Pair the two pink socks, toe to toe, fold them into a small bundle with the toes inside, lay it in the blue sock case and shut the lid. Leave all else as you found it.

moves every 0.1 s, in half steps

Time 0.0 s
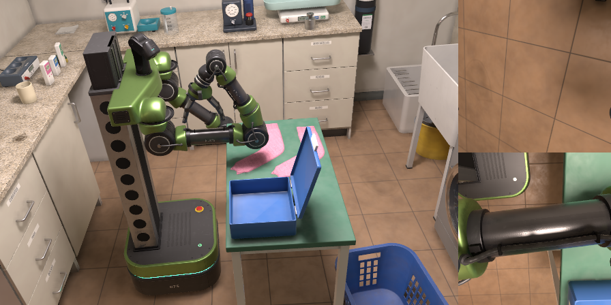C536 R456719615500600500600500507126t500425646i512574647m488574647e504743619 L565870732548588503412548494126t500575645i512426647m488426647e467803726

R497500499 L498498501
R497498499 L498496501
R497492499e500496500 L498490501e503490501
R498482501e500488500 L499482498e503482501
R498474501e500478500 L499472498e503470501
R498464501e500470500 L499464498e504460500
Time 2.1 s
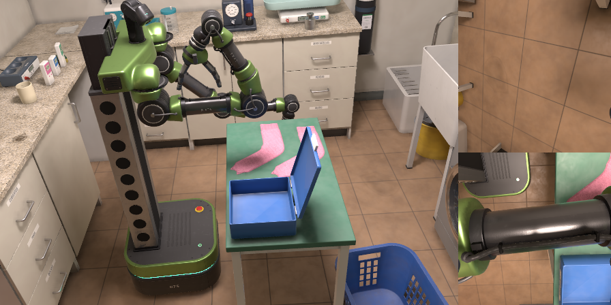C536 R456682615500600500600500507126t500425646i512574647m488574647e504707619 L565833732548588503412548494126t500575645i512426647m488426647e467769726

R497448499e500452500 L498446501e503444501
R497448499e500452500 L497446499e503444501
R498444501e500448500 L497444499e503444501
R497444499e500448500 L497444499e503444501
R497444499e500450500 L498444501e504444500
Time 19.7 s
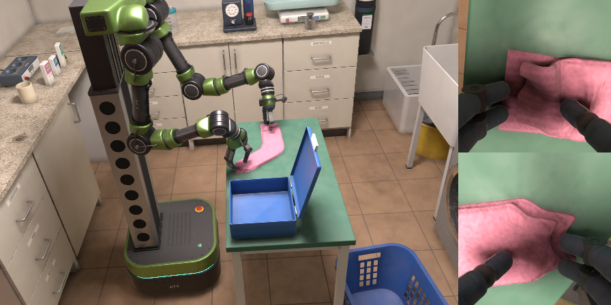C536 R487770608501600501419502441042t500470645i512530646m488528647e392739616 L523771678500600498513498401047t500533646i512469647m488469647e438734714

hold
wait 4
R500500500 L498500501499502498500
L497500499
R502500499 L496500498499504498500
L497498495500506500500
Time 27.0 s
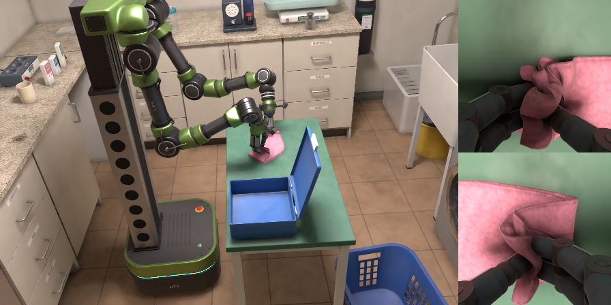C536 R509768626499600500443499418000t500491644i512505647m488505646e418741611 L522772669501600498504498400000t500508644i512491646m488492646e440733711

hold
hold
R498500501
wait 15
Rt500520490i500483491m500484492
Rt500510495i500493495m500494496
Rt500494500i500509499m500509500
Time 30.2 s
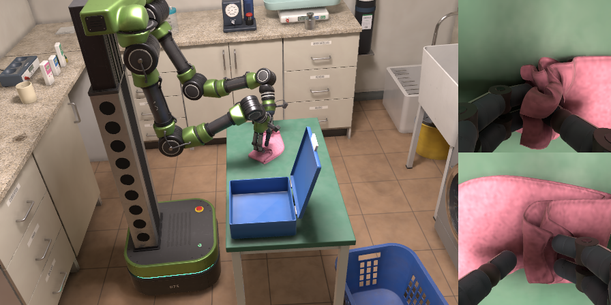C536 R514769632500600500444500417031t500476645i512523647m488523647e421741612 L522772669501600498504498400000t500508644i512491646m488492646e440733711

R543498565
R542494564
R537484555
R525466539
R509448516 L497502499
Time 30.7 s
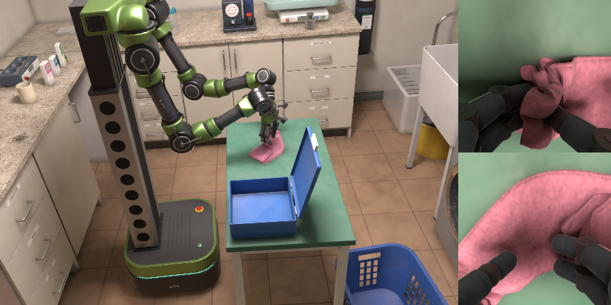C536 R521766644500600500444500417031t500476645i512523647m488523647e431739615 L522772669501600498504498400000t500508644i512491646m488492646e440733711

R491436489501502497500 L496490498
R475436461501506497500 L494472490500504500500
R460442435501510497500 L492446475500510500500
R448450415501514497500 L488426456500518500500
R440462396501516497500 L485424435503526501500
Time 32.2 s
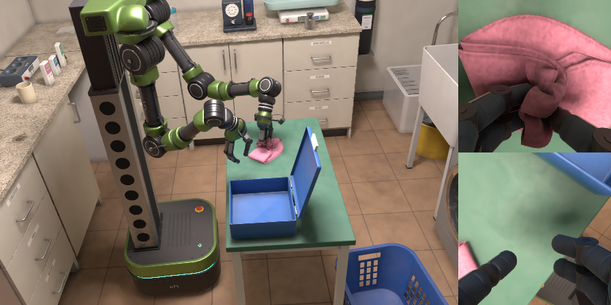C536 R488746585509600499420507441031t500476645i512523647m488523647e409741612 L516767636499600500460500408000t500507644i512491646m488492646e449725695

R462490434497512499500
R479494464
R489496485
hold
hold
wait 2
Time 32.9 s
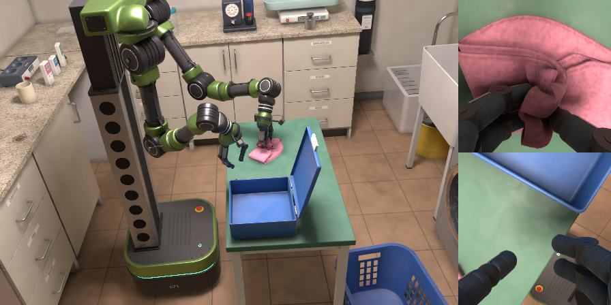C536 R485746578509600497418506444031t500476645i512523647m488523647e409741612 L516767636500600500459500409000t500507644i512491646m488492646e449725695

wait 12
Rt500495500i500505500m500505500 Lt500481489m500516492
Rt500486500i500514500m500513500 Lt500490494i500509495m500508495
Rt500485500i500515500m500515500 Lt500506500i500495499m500494499
Ri500512500 Lt500516502i500487501m500486501
Lt500518502i500486501m500484501
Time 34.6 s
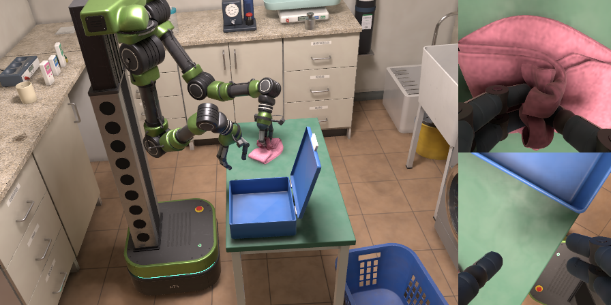C536 R485746578509600497418506444057t500462646i512536647m488536647e409741612 L516767636500600500459500409008t500512644i512487645m488488645e449725695

Lt500514502i500488501
Lt500506500i500495500m500495500
Lt500501500
L497498499t500499500
L493496492t500499500
L489494481t500496499i500503499m500503499
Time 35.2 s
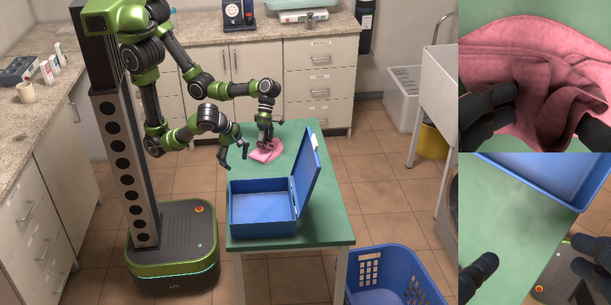C536 R485746578509600497418506444061t500460646i512539647m488539647e409741612 L515767636500600500459500409031t500524645i512477646m488477646e449725695

L481492463t500495498i500504499m500504499
L474494448t500496499
L470496436
L468496433t500504501i500498501m500498501
L468490438m500497501
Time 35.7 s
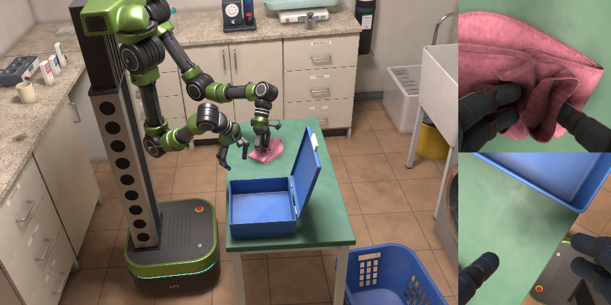C536 R485746578509600497418506444061t500460646i512539647m488539647e409741612 L511766625500600500459500409024t500521644i512480646m488480646e448724690

L474478448
L483460471
R499498505500498500500 L493446495i500499500
R507500519500494500500 L500438528499496498500
R518504538501490502500 L505438557499490498500
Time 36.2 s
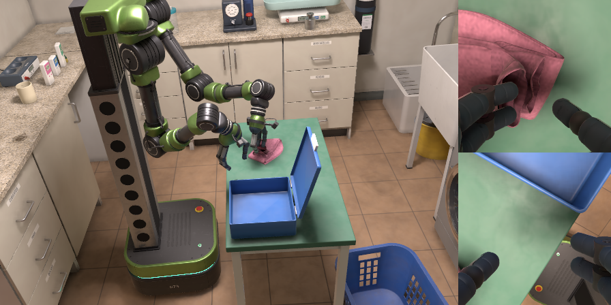C536 R485746579509600498418506443061t500460646i512539647m488539647e409741612 L508759620500600500460500408030t500524645i512477647m488477646e448723687

R532508567501482502500 L508448586497484499500
R544512592500474504500 L509460603497480499500
R553514608500468504500 L511472618496476498500
R558514615501466506500 L510482628498474497500
R559514616501464506500 L510488633498474497500
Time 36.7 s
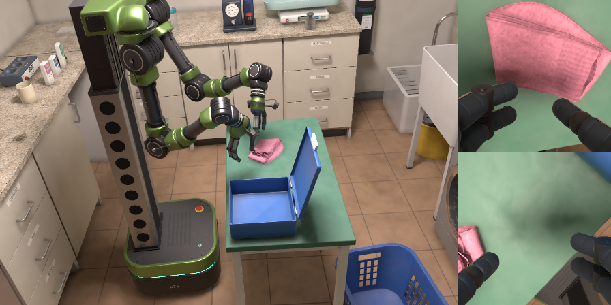C536 R494748596506600499429504430061t500460646i512539647m488539647e412741611 L510751640502600498473498404030t500524645i512477646m488477646e445728698

R557516617501464506500 L509490634499472498500
R557516617500464504500 L510490633499472498500
R556516616500466504500 L511490635498472497500
R553518610500468504500 L510490633498474497500
R547524597500472504500 L509492627498474497500
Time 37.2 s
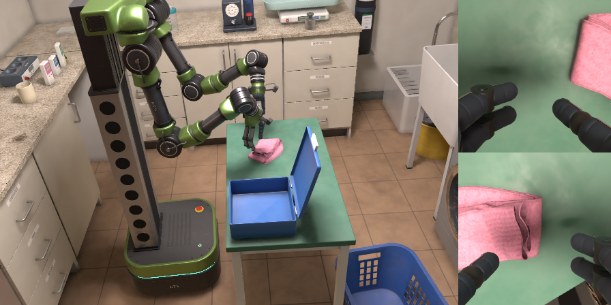C536 R506752620502600499449500414061t500460646i512539647m488539647e422741610 L513749668505600496492497400030t500524645i512477646m488477646e439734710

R533536569501480502500 L508494604499480498500
R519546540501488502500 L505494576501484497500
R506546518 L502496543
R501536506 L499496519502496499500
R498522501
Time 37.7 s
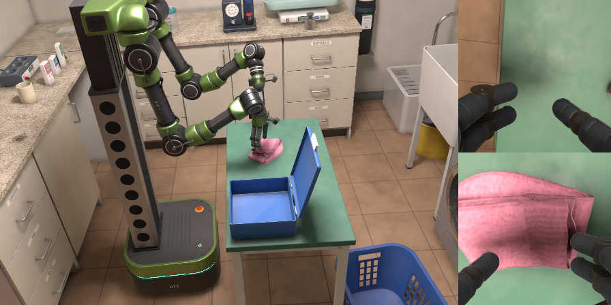C536 R511760629500600500457500410061t500460646i512539647m488539647e425740611 L514748683506600496503496400030t500524645i512477646m488477646e436735716

hold
hold
hold
R500498500
R503500505
R509502511
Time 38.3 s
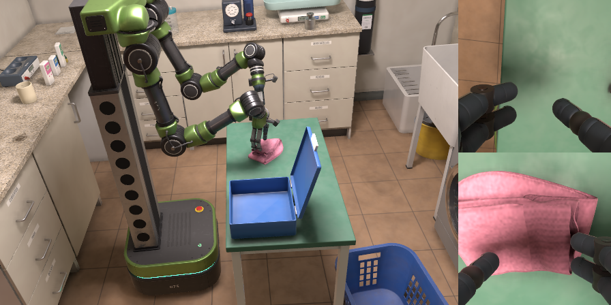C536 R511762629500600500457500410061t500460646i512539647m488539647e424740611 L514748683506600497503497400030t500524645i512477646m488477646e436735715

R518506519
R524510525
R525510527
R518508522
R511504515
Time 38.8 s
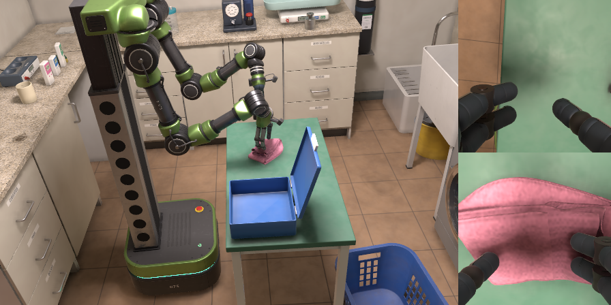C536 R515764633500600500457500410061t500460646i512539647m488539647e428740612 L514748683506600497503497400030t500524645i512477646m488477646e436735715

hold
hold
hold
hold
R498502501
R498506501
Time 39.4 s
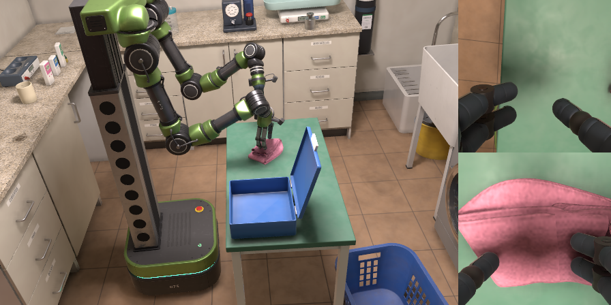C536 R516764634500600500457500410061t500460646i512539647m488539647e428740613 L514748683506600497503497400030t500524645i512477646m488477646e436735715

R498510501
R497512499
R497514499
R497514499
R498514501
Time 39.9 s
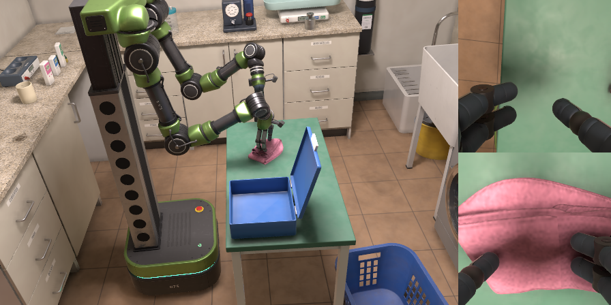C536 R516767634500600500457500410061t500460646i512539647m488539647e427740612 L514748683506600497503497400030t500524645i512477646m488477646e436735715

R498512501
R498512501
R498514501
R498514501
R497514499
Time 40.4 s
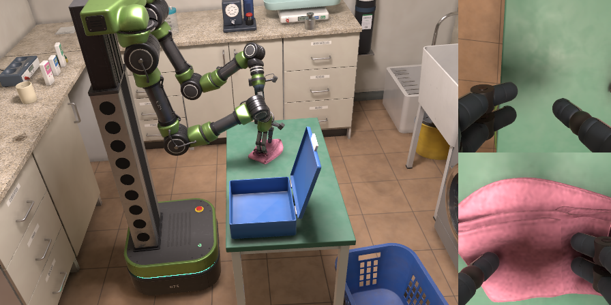C536 R516770634500600500457500410062t500460645i512539647m488539647e426740612 L514748683506600497503497400030t500524645i512477646m488477646e436735715

R497514499
R497516499501500497500
R498518501t500499500
R498520501
R500498500501500502500
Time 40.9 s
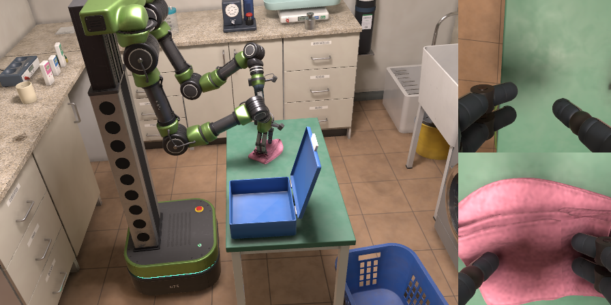C536 R516771634501600499457499410062t500460645i512539646m488539646e426740612 L514748683506600497503497400030t500524645i512477646m488477646e436735715

R499498498
R499498498503500501500m500500501
R497502499m500500501
hold
hold
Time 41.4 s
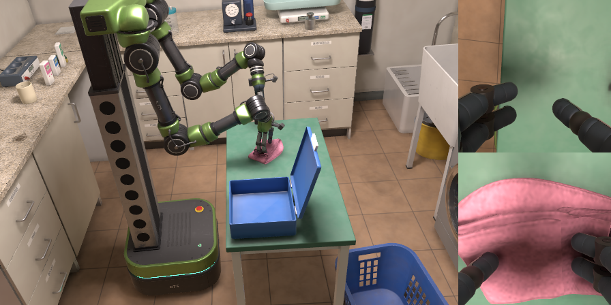C536 R516770634500600499457499410062t500460645i512539646m488539647e426740612 L514748683506600497503497400030t500524645i512477646m488477646e436735715

hold
Rt500505500i500495500m500495500
R497502499502500499500
Rt500505500m500495500
Rt500505500i500495500m500495500
Rt500505500i500495500m500495500
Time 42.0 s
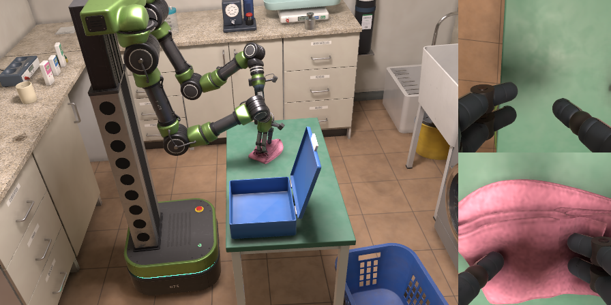C536 R516770634500600500457500410054t500465646i512536646m488536647e426740612 L514748683506600497503497400030t500524645i512477646m488477646e436735715

R498504501t500505500m500495500
Rt500505500i500495500m500495500
Rt500505500i500495500m500495500
Rt500505500m500495500
Rt500505500i500495500m500495500
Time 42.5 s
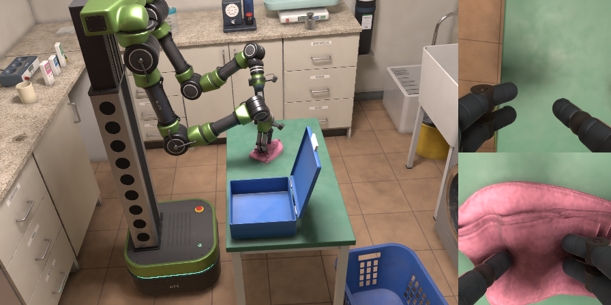C536 R516770634500600500457500410042t500472646i512531646m488531646e426740612 L514748683506600497503497400030t500524645i512477646m488477646e436735715

Rt500505500m500495500
Rt500505500i500495500m500495500
Rt500506500m500495500
Rt500506500i500495500m500495500
Rt500506500m500495500
